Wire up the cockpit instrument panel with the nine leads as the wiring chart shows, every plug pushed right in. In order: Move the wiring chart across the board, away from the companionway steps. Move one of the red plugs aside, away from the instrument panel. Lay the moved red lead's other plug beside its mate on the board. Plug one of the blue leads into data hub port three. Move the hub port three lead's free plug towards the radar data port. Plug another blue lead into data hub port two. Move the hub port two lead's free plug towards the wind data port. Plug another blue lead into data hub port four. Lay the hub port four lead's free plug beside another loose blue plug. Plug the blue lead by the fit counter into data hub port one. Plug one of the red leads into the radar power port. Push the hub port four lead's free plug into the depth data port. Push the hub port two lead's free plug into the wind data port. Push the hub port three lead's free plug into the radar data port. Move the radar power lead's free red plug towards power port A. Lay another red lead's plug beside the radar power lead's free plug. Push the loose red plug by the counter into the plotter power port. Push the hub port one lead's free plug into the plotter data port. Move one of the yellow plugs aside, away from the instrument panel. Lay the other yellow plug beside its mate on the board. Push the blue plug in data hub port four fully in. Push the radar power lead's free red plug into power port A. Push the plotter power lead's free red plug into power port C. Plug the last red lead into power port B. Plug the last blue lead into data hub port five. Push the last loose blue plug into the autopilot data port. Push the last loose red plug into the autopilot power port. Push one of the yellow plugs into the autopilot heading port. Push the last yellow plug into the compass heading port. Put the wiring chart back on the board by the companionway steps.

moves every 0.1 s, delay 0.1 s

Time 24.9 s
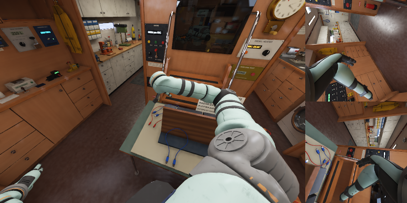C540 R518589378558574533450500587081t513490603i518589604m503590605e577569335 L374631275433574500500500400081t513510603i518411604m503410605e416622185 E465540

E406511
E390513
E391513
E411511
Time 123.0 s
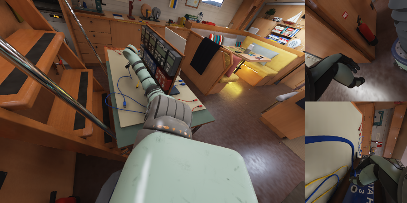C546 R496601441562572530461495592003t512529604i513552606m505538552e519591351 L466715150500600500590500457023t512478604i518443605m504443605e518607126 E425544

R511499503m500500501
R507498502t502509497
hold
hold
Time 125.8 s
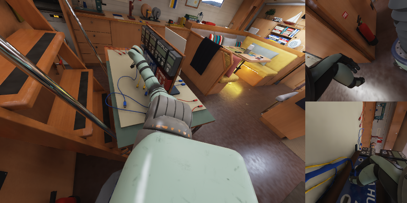C546 R506601444566570527467495594003t513529604i513552606m506538553e523590352 L466715150500600500590500457023t512478604i518443605m504443605e518607126 E425544

R502499499t504533482i507466481m500500501
R501499499t505536478i507463477
R503499499t505536478i507462476
R506499500
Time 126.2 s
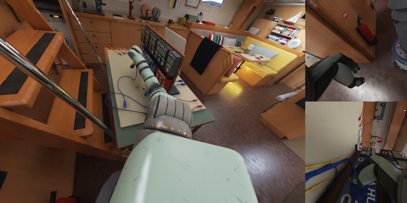C546 R505601444566570527467495594002t512531604i514552606m506538553e523590352 L466715150500600500590500457023t512478604i518443605m504443605e518607126 E425544

R508499500
R510499501
R510499501
R511499501
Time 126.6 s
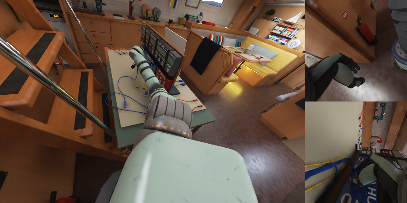C546 R507601445566570527466495594001t512531604i513552606m506538553e525590352 L467715150500600500590500457023t512478604i518443605m504443605e519607126 E425544

hold
R510500500
hold
hold
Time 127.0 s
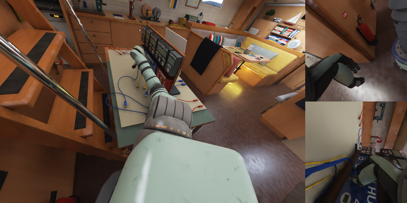C546 R508601445566570527466495594001t513531604i514553606m506538553e527590352 L467715150500600500590500457023t512478604i518443605m504443605e519607126 E425544

R505499500
R503499501
R503499500
hold
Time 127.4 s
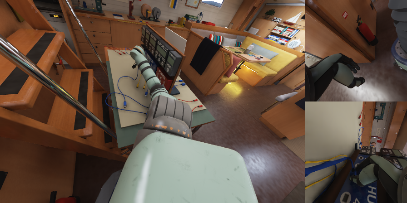C546 R508601445566570527466495594001t513532604i513553606m506538553e526590352 L467715150500600500590500457023t512478604i518443605m504443605e519607126 E425544

hold
R502499499t502519492i503478491
R501497499500500500500t501500500i500500501
R499494498t500499500i499501500
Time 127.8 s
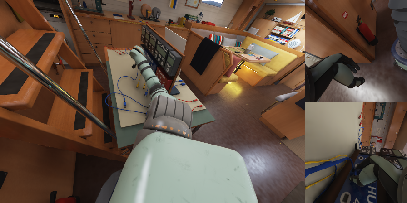C546 R508601445566570527467495594001t513531604i515553606m506538553e525590352 L466715150500600500590500457023t512478604i518443605m504443605e518607126 E425544

R494490496t499500500
R487482494t499500500 L500499499
R481476490499499501500t500500499i499500499e489495504
R473473487t500492500i499505500m500499502
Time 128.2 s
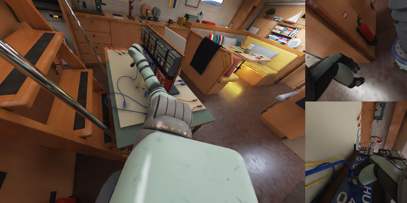C546 R505597444566570527466495594004t513530604i514555606m506538553e522589352 L466715150500600500590500457023t512478604i518443605m504443605e518607126 E425544

R467473486498499502500i499503499m500499505
R464473485496498502500m500500505
R465474484496498502500m500500505
R472478487m500500504
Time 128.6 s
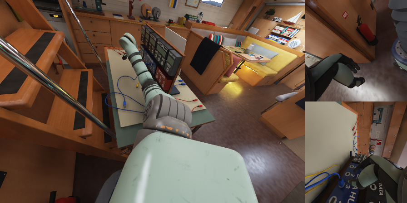C546 R493587439564572527465497593011t513524604i513558606m506537556e512586354 L466715150500600500590500457023t512478604i518443605m504443605e518607126 E425544

R481484491499499501500m500499503
R491491495m500500502
Rm500500502
R501498499
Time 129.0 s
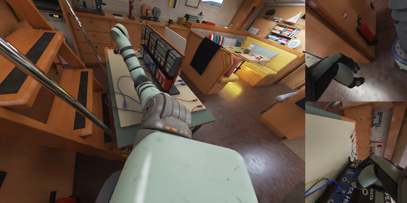C546 R482580434562574526463499593012t513522604i513558605m506536561e504583354 L467715150500600500590500457023t512478604i518443605m504443605e519607126 E425544

hold
hold
R501494499e497496499 L499496500e500497500
R502487499e494490496 L499489500500500501500e500492500
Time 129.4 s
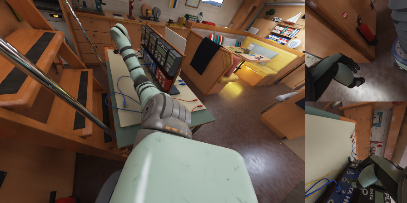C546 R481579434562574525463499593013t513522604i513558605m506536563e503583354 L466715150500600500590500457023t512478604i518443605m504443605e518607126 E425544

R502481498500500501500e493483495 L499483500e501486500
R502477498e494478494 L500479499e502482499
R501472499e493474495 L501475499e504478497
R500473499e494474495 L501475500e504478497
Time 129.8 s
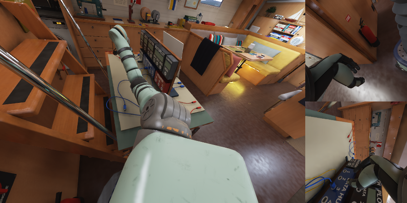C546 R477579436561575525463499593013t513522604i513558605m506536563e496584353 L461715151499600500590501457023t512478604i518443605m504443605e515610127 E425544

R500478498e497476496 L500478500501500500500e502481499
R500478499e498476496 L500478500e501481498
R501479499e499476496 L500479500e501481499
R501478499e499476496 L500479499e501480499
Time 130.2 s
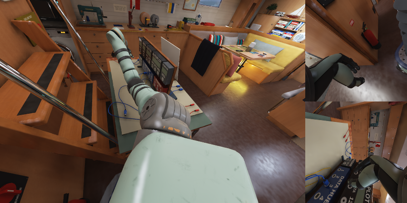C546 R471579437561575525463499593013t513522604i513558605m506536563e489583353 L456715153499600501590501457023t512478604i518443605m504443605e512610127 E425544

R501477499e499475497 L501478499e502480499
R500478499e499476497 L501479499e502480499
R500480499e498477496 L501480499e501481499
R500479499e498477496 L501480499e501481499
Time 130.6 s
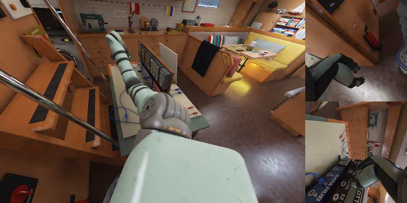C546 R467580438561575525462499593013t513522604i513558605m506536563e484582352 L452716154499600501590501457023t512478604i518443605m504443605e508612128 E425544

R500479499e499477497 L501480499e501481499
R500480498e499477497 L501480499e500481499
R500480499e498477496 L501480500e500481500
R500482499500500500500e498478496 L501483500e498482501
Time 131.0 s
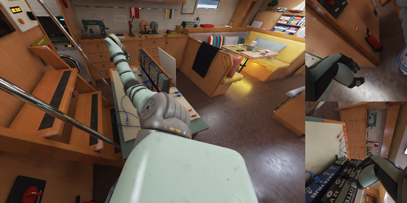C545 R463581439561575525462499593013t513522604i513558605m506536563e479582352 L449717155499600501591501457023t512478604i518443605m504443605e505613129 E425544

R500488499e498484496 L501489499500500499500e497487502
R500495499500500499500e497493497 L501494499e498494501
Le501499500
hold
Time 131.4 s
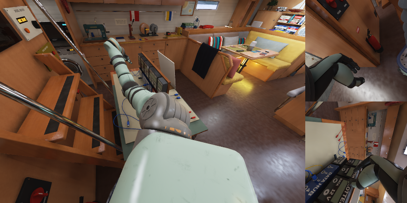C545 R461584439562574525462500593013t513522604i513558605m506536563e476581351 L447719155500600501591500458023t512478604i518443605m504443605e502613130 E425544

hold
hold
R501501492500497500500
R500508482500493500500
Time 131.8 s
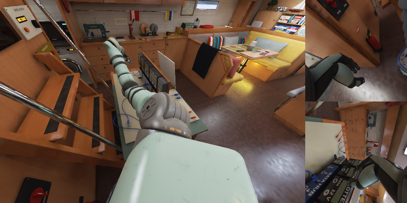C545 R461584439562574526462500592013t513522604i513558605m506536563e476581350 L447719155500600501591500458023t512478604i518443605m504443605e502613130 E425544

R500517471500488500500
R501524461500483500500
R502528454500481500500
R501530450500480500500
